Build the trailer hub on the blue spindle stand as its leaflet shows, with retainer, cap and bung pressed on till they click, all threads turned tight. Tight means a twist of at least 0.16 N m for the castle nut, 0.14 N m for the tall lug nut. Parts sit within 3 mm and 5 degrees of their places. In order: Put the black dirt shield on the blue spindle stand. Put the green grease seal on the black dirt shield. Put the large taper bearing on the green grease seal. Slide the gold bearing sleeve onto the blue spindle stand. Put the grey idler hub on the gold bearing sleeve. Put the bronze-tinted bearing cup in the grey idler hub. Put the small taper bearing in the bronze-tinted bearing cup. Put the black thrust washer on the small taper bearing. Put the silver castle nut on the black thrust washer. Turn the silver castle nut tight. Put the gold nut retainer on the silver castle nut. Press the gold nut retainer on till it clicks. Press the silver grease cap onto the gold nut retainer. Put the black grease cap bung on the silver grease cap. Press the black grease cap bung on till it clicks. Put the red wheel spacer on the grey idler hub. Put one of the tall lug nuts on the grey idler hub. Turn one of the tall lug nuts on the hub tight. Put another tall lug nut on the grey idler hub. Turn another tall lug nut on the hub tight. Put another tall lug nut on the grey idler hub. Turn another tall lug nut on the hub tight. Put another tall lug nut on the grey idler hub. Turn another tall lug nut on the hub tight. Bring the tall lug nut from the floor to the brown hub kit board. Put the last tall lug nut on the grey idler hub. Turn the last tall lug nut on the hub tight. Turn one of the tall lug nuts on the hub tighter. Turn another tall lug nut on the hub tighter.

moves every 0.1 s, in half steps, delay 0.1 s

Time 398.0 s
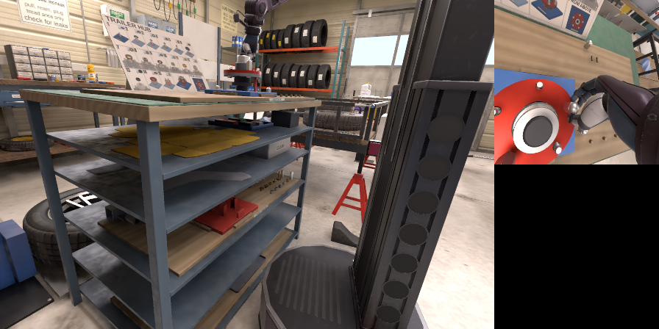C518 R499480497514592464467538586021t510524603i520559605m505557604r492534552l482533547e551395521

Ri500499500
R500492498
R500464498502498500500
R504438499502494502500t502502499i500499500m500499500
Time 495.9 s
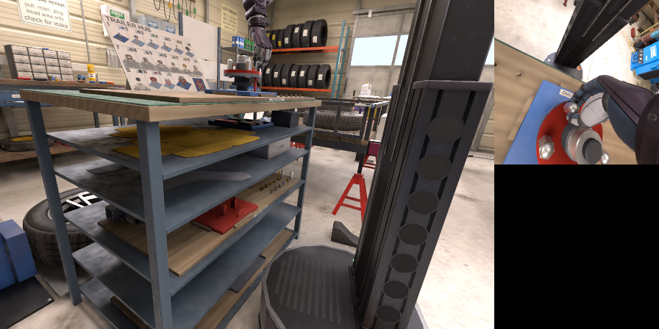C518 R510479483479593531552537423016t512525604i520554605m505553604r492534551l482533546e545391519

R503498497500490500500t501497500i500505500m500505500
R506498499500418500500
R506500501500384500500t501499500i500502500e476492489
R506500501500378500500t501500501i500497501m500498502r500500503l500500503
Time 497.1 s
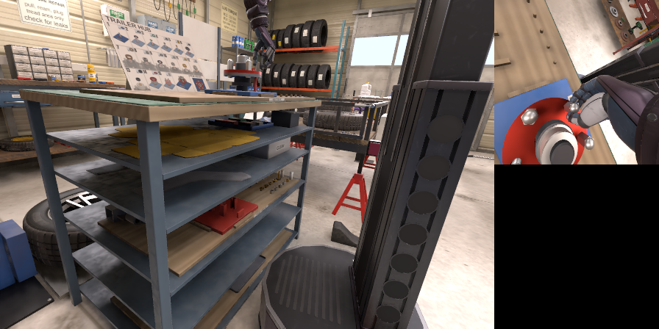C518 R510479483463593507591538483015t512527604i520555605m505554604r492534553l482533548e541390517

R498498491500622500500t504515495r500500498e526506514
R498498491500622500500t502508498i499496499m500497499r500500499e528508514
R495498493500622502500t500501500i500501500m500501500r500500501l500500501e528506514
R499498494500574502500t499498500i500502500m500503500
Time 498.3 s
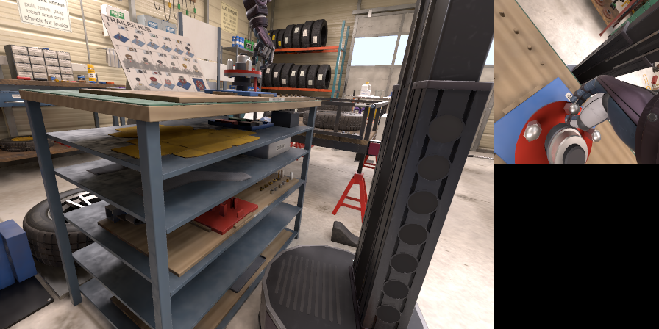C518 R510479483464593510589538475022t512521604i520556605m505556605r492533555l482533549e542390518

R500498500500446498500t501516495i499494498m500494497r500500497l501500498
Rt501516495i499492498m500493497
Rr500500498l501500498
Ri499492498m500493498r500500498l500500498
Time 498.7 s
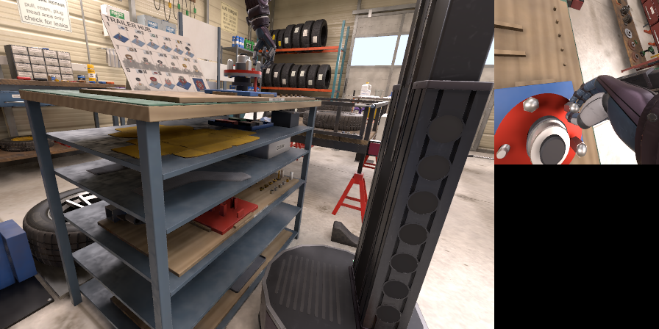C518 R510479483463593494592537515016t513526604i520555605m505554604r492533553l483533548e540389517

Rr500500498
Rr500500498l500500498
R501500496500522502500
R501500494502564502500t501515495r500500498l500501498
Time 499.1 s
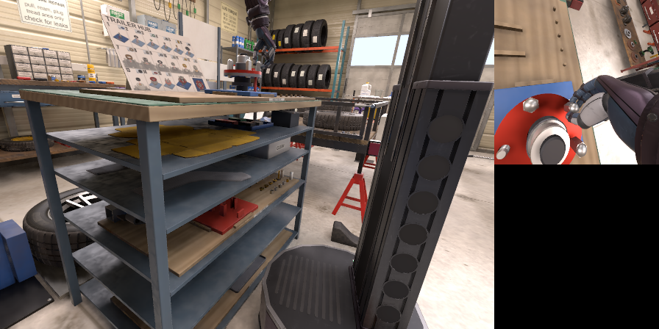C518 R510479483463593494592537514016t513526604i520554605m505554605r492533551l482533546e540389517

R500500492502600502500
R500500492500618500500e520510511
R500500492500620500500t502514496r500501499l500501499e524506513
R498500491500622500500e526506514
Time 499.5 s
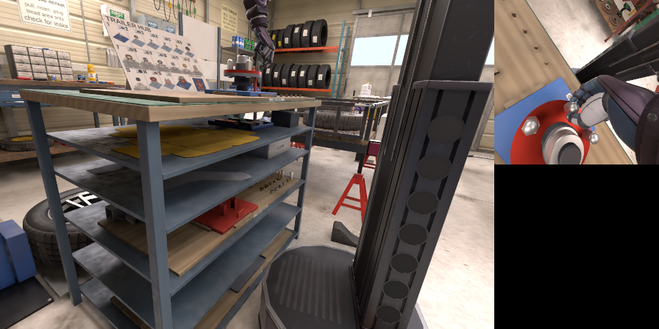C518 R510479483465593514586538466015t512526604i520554605m505553604r492533549l482534544e542391518

R497500493500622502500t501507498i499497499m500497499e528508514
R495498493500620502500t500501500i500501500m500501500r500499501l500499501
R499498496500574502500t500498500i500503500m500503500
R503498497500490500500t501497500i500505500m500505500
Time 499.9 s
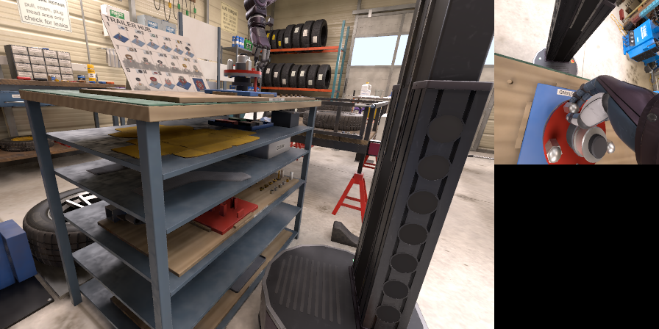C518 R510479483485593535536538415016t511525604i520554605m505553604r492534548l482535543e547392520

R506500499500418500500t502495499i500506500m500507500r500500501l500500501
R506500499500384500500t502494500m500505501r500500502l500500502
R506500501500378500500t501500501i500497501m500497501r499501506l501499506e476490489
R505498503502380500500t500500501i500496501m500496501
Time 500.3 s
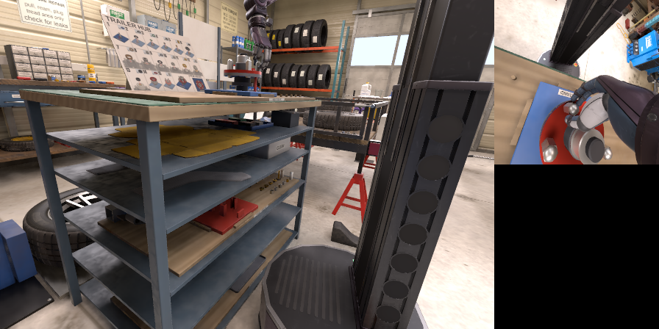C518 R510479483476593529560537429028t512519604i520560605m505560605r492533550l482534545e545392519

R503498505502382500500i500495500m500495500
R503498505500380500500t500505499i500498499m500499499r500500501e478484489
R502500502500426498500t501511498i499496499m500496499r500500499l500500499
R501500496500510500500t500503500i500499500m500499500r501500500l500500499
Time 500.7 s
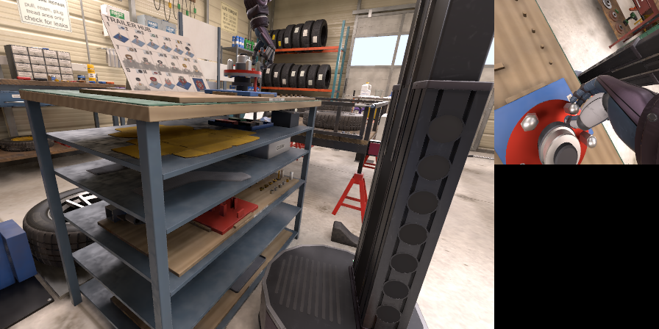C518 R510479483462593503592538492022t512520605i520555605m505555605r491534555l482533550e541390517

R500500492502582500500t501506498i499495499m500496499r500500499
R500500492500616500500t501512496i499492498m500494498r500500497l500500498
R497498493500620500500t502514496
R497498493500620500500t502514496m500494498l501500498e524506513
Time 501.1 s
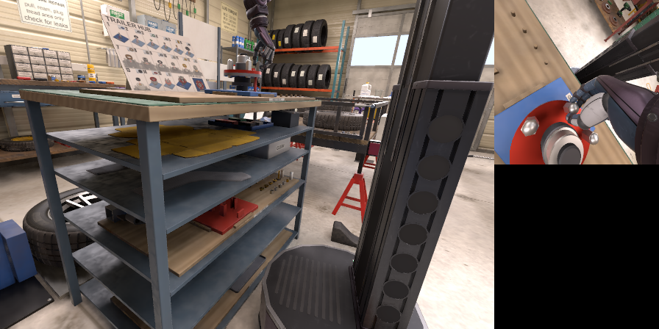C518 R510479483467593518582538457016t512525604i520553605m505552605r492534553l482533548e544391518

R495498493500622500500t502507498i499497499m500497499l501500500
R495498493500622502500t501500500i500501500m500500499r500500502l500500501
R499498496500574502500t501497500i500503500m500502500
R505498497500490502500t500496500i500504500m500505500r500500501
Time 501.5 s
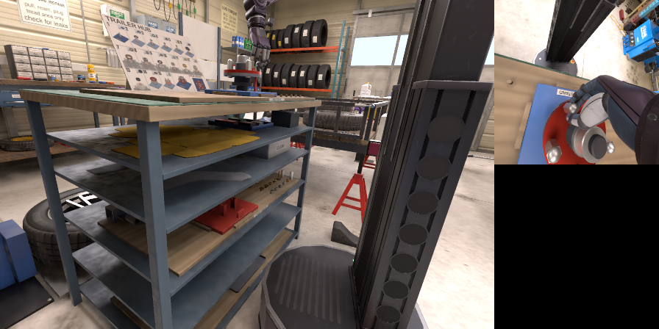C518 R509479483486593535536538415017t511524604i520554605m505552604r492534552l482533548e547392520

R506498499500418500500t501495500i500506500m500508501r500500501l500500501e481492492
R506500499500386500500t501495500
R503500503500380500500t501503500i500499500m500499500r500500502l500500501
R503500503500378500500t501510499i500494499m500494499r500501500e474492486
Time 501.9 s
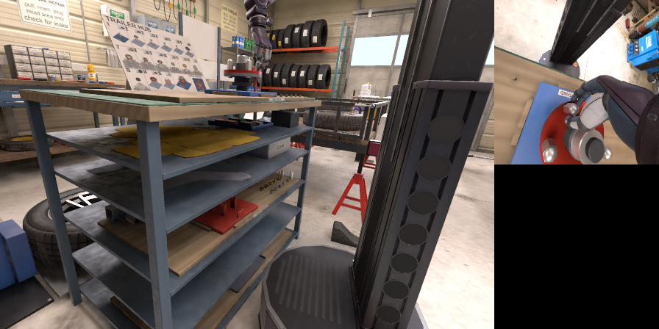C518 R510479483476593529559538429029t512518604i520560605m505560605r492534554l482533549e545392519

R503498505502378500500t501505500i500496500m500495500r500500501
R501498504502378500500t500500501i500497501
R502498500502428498500t500504499i499500500
R501498496500512498500t501512497i499496499m500497499r500500498l501500498e498498500
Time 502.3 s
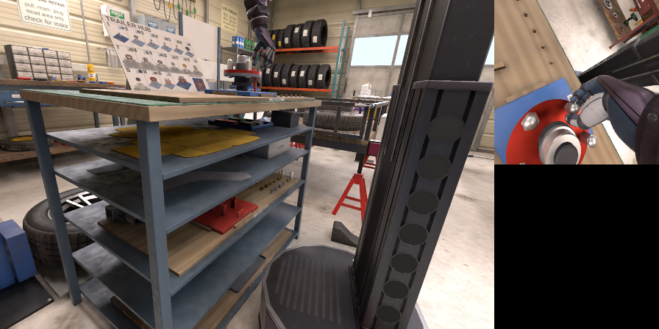C518 R510479483462592503592538493020t513522604i520556605m505555605r492534555l482533550e541390517

R500500492500584500500t501516495i499494498m500494497
R500500492500616500500t501508498i500496499m500497499r500500497
R500500492500620500500l501500498
R500500492500620502500t502509497i499496499m500497499r500500498e526506514
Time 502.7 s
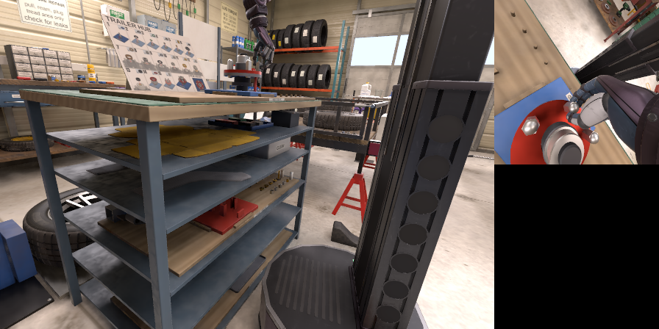C518 R510479483465593514586538465016t512526604i520555605m505554604r492534553l483533548e542391518

R497500493500622502500t501505498i499498499m500499499r500500499l500500499
R497498493500622502500t500501500i500501500m500501500r500500501l500500501
R499498494500574500500t500499500i500503500m500503500
R503498497500490500500t501497500i500505500m500505500l500500501
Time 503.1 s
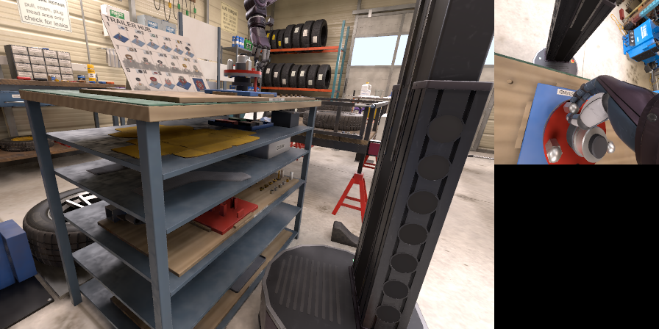C518 R509479483485593535536538415017t511524604i520555605m505553604r492534552l483533547e547392520

R507500497500416500500t502497500m500505500
R506498499500384500500e474490488
R506498501500378500500i500497501m500497501r500500503l500500503
R503498505500380500500i500497501m500497501
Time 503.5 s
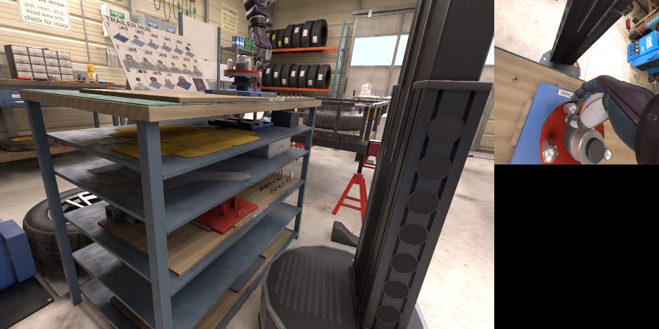C518 R510479483476593529560538429026t512521604i520560605m505559604r492534553l482533548e545392519

R503500505500380500500t500499501i500496501m500497501l500500502e478488489
R501500504500380500500t500502500i500499500m499500500
R501500504502404500500t501508499i500496499m500497499r500500499l500500499
R500498500502446500500t502516496i499493497m500493497r500500497l500500498
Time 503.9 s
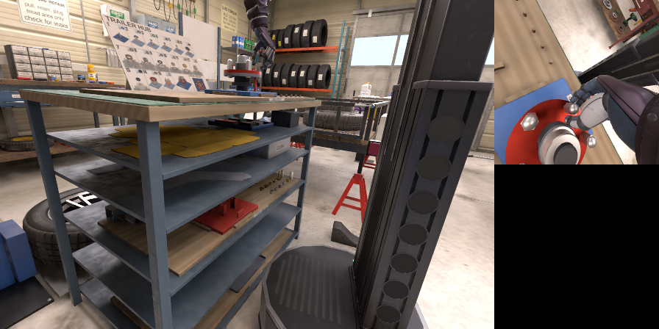C518 R510479483462593503592538492023t512520604i520556606m505556605r492534556l482533550e541390517

Rt502517495i499491497m500492497l501500498
Rr500500497l501500498
Ri499492498m500493498l501500498
Rr500500498l500500498
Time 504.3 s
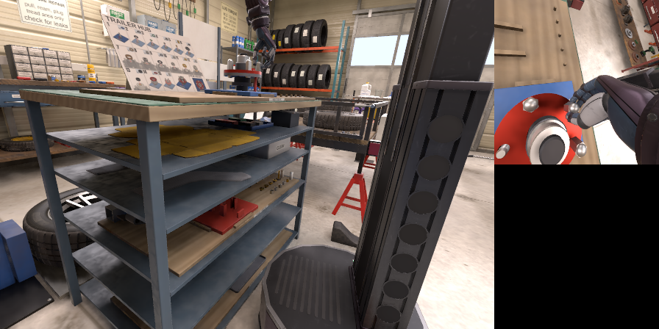C518 R510479483463593494591538515016t513526604i520555605m505553604r492534552l483533548e540389517

R500498498500500500500r500500498l500500498
R500500498500524500500t500514495r500500498l500500498
R501500496500564500500
R500500492500602500500m500493497r500500498l500501498e515508507
R500500492500618502500e518508510
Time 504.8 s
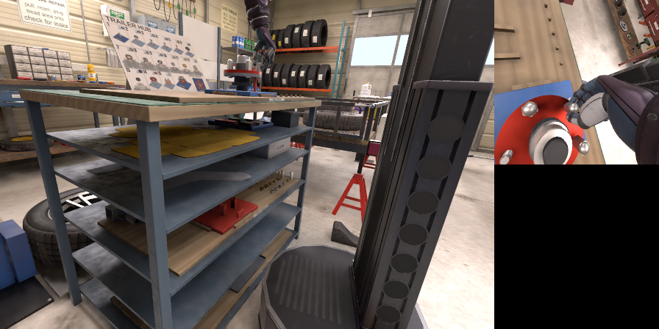C518 R510479483463593500593537500015t512526604i520554605m505553605r492533550l482533545e541390517

R498500491500620502500
R498498491500620502500t503513496r499501499l500501499
R497498493500620500500t502507498i500497499m500497499r500501500
R497498493500620500500t500501500i500501500m500501500r500500501l500500501e528504514
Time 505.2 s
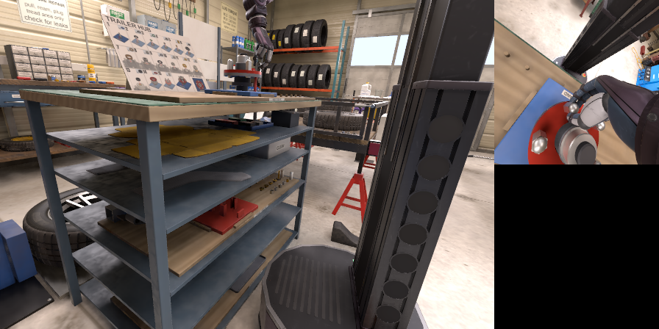C518 R510479483473593526566538435015t511526604i520554605m505552604r492534548l482534543e545392519

R499498494500572500500t500498500i500503500m500503500l500499501
R503498497500490500500t500497500i500505500m500505500r500499500
R506500499500418500500t502495500i500506500m500507500r500500501l500500501
R508500500500386500500t503494500r500500503l500499503
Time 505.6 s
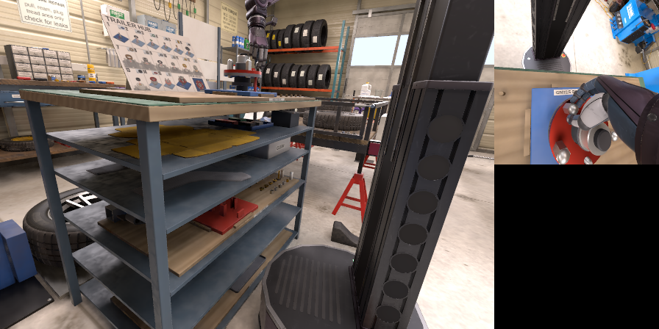C518 R510479483488593535530537412021t510522604i520556605m505555604r492533549l482534544e547392520

R506500501500378500500t502500501i500497501m500497501r500500506l500499506e476488489
R505498503502378500500t501500501i500496501m500497501
R503498505502380500500i500495500m500496500
R501500504500380500500t500504499i500498499
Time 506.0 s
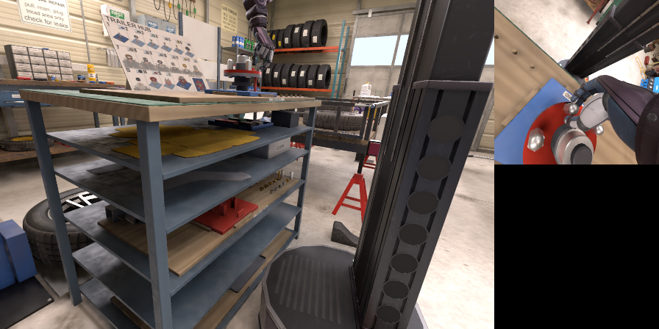C518 R510479483467593517582538457025t513520605i520557606m505556605r492533554l482532549e543391518

R500500502500428500500t501511498i499496499m500496499r499501499l501500499
R501500496500512500500t500503499i500499500m500499500r500501501l501500500e498498500
R500498492500582500500t500507498i499495499m500497499r500500499l500500499
R500498492500616500500t501512496i499492498m500495498r500500498l500500498
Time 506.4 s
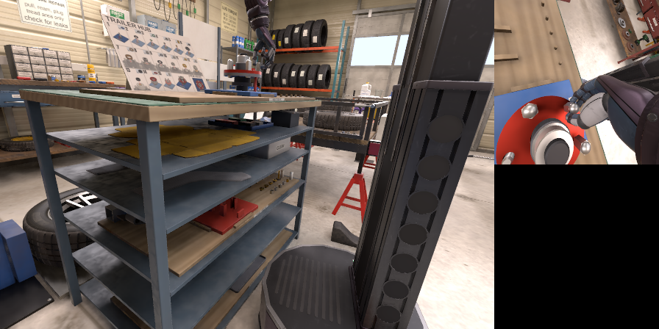C518 R510479483462593500593538499018t513524604i520555605m505554605r492534555l482533550e541390517

R498498491500620500500t502515495i499491497m500494497
R497498493500620500500t503515496i499491498m500494498r500500498l501500498e522508511
R497498493500620500500t502508498i499496499m500497499l501500500
R497498493500622500500t500499500i500501500m500501500r500500501l500500501
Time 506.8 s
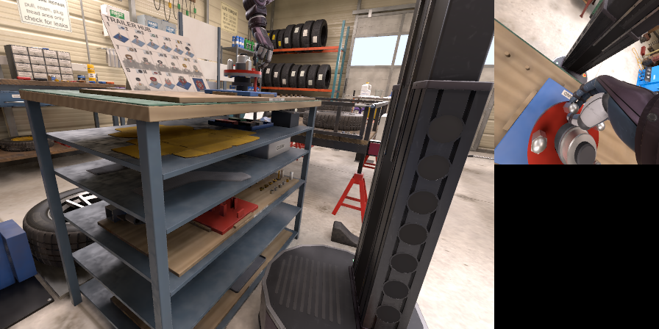C518 R510479483473593526566538435015t511525603i520553605m505552604r492534553l482533548e545392519

R499498494500574502500t500497500i500503500m500503500
R503498497500490502500t501496500i500505500m500505500
R506500499500418502500t501497500i500505500m500505500e481492492
R506500501500384500500t501498500
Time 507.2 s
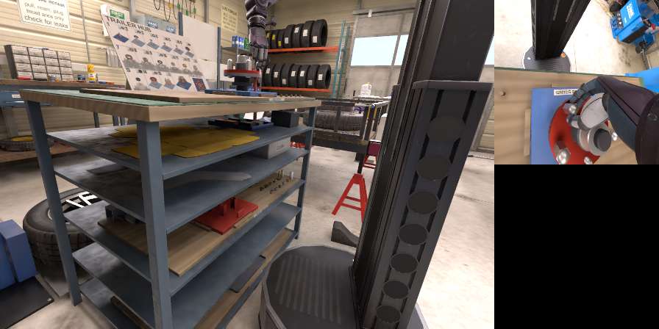C518 R510479483488593536530538412022t510521604i520557605m505555604r492534553l482533549e548393520

R505498503500378500500t502502500i500499500m500501501r500500502l500500501
R505498503502378500500t502508499i499495499m500497500r500500501
R503498505502380500500t501504501i500495500m500497501r500500502l500500501e476486489
R502500502502380500500t500498501i500498501m500499501
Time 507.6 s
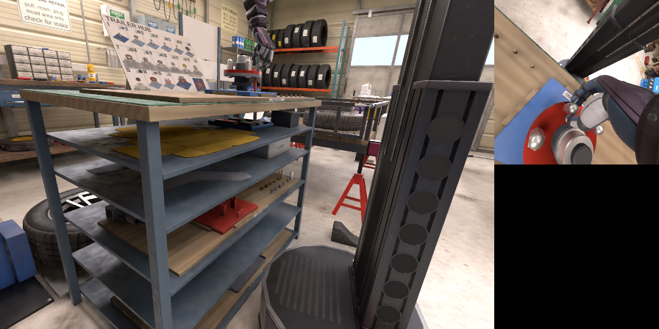C518 R510479483466593517582538457022t512522604i520557605m505557605r492534555l482533549e544391518

R502500500500428498500t500504499i500499500m500499500r499500500
R501500494500510498500t501512496i499496498m500496498r500500497l501500498
R499500494500584500500t501516495i499494497m500494497
R500500492500616500500t501508498i499496499m500498499e520510511
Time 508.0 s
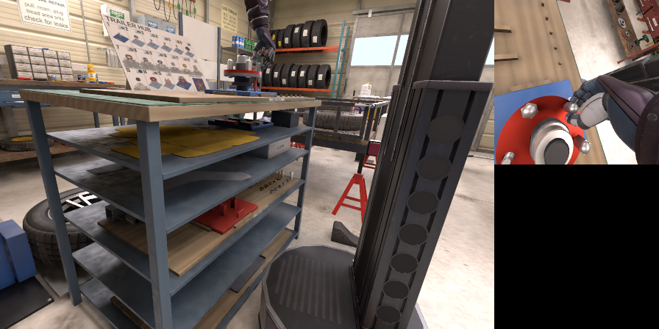C518 R510479483462593500593538499017t513525604i520555605m505554604r491534555l482533549e541390517

R500498492500622500500t502509497i499496499r500500498l501500498e520508511
R500498492500620500500t502510497i499495499m500497499r500500498e526506514
R498498491500622500500t501506498i500497499m500499499r500500499l500500499e528508514
R497498493500620502500t500501500i500501500m500501500r500500501l500500501e530506515
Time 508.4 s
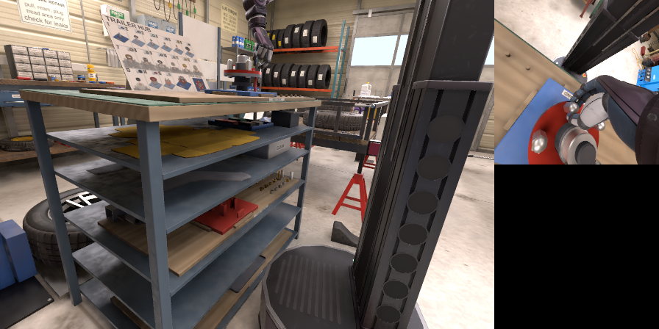C518 R510479483473593526566537435016t512525603i520555605m505553604r492533552l483533547e544391519

R499498494t500498500i500503500m500503500
R503498495500490500500t501496500i500505500m500505501
R507498497500418500500i500503500
R506498501500386500500
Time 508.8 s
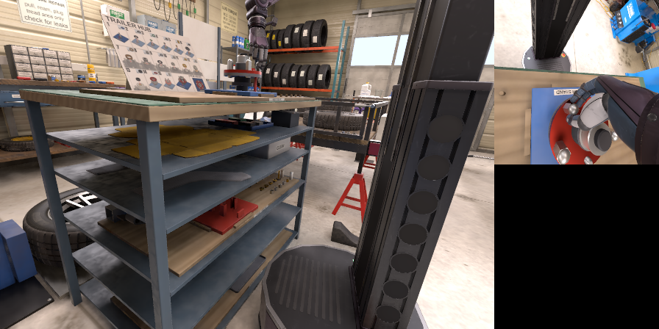C518 R510479483488593536530538412022t511522604i520557604m505556604r492533553l483533547e547392520

R505500503500380500500t501499501i500498501m500497501r500500503l500500503e476490489
R503500503500380500500m500497501
R503500505500378500500i500497501m500497501l500500502
R501498504502380500500t500503500i500499500m500499500
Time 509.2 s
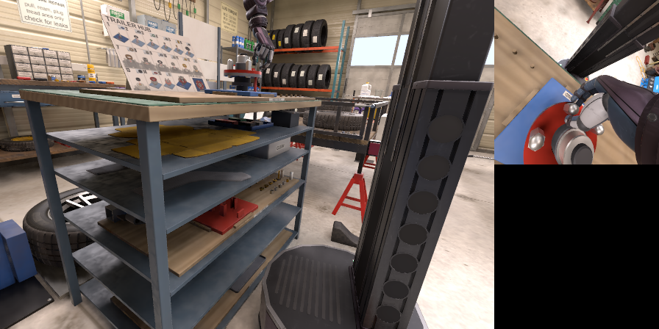C518 R510479483467593517582538457024t512520604i520558605m505556605r492533555l482533550e543391518

R502498502502404500500t501509498i500496499m500497499r500501499l500500499e483486492
R500498500502444500500t501516496i499493498m500494497r500500497l500500498
Rt502517495i499492498m500492497
Ri499492498r500500498l501500498
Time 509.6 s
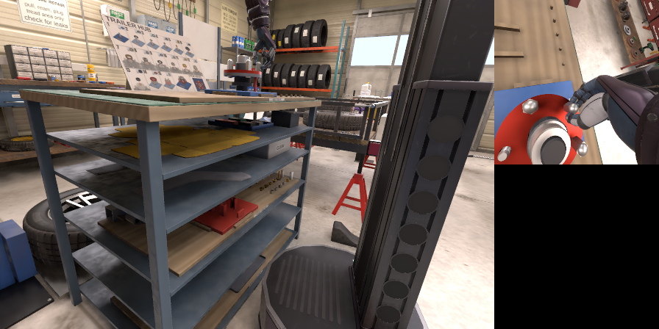C518 R510479483463593495592538514017t513525604i520555605m505554605r492534554l482533549e540389517

Ri499492497m500492497r500500498l501501498
R500500498500508500500t501515495r500500498
R501500496500544500500i499492498r500500498l500500498
R499500494500586500500r500500498l500500498
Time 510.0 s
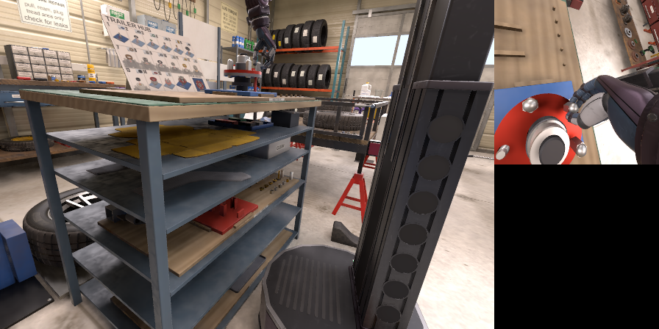C518 R510479483463593495592537512015t513526604i520554605m505553605r492534551l483533547e540389517

R500500492500612500500
R498500491500620502500t502514495r499500498l500500498e520510511
R498500491500620502500t503513496i499494498l500501498e524506513
R497498493500620502500t502509498i499496499m499496499l500500499e526506514
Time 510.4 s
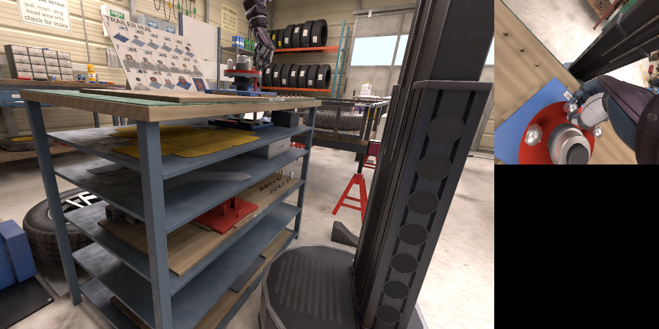C518 R510479483469593521578538449015t511526604i520553605m506553604r492533549l482533544e543391518

R495498493500622500500t501503500i500499500m500499500r500500501l500500501
R497498495500606500500t500499500i500501500m500502500r501500501
R501500496500532500500t501497500i500503500m501504500
R506500499500450500500t502496500i500505500m500506500e489494496
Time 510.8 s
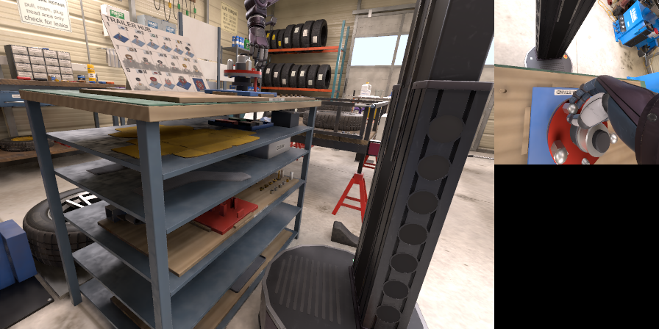C518 R509479483490593536525538411018t510523604i521554605m505553604r492533549l482534545e547393520

R508500500500396500500t502495500i500507500m500507501r500500503l500500501
R506498501500382500500t502501500i499498500m500498501r499500506l500499505
R503498503500378500500t502507499i499496500m500497500
R503498505500380500500t502514497i499493499m500494498r499501501l500500502e476486489
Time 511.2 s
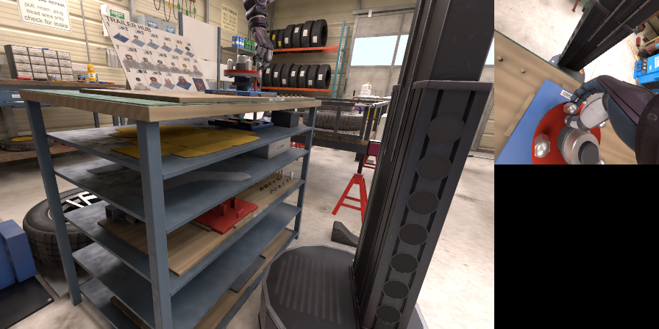C518 R510479483471593523572537442024t512521604i520558605m506557605r492533554l482533548e545392519

R503500505500380500500t500501500i500499500m500499500r500500501l500500501
R502500502502394500500t500505499i500496499m500497499r500500499
R500500498502466500500t499512496i499494498m499493498r500500498l501501498
R501498494502548500500t500516495i499493498m499492497l501501498
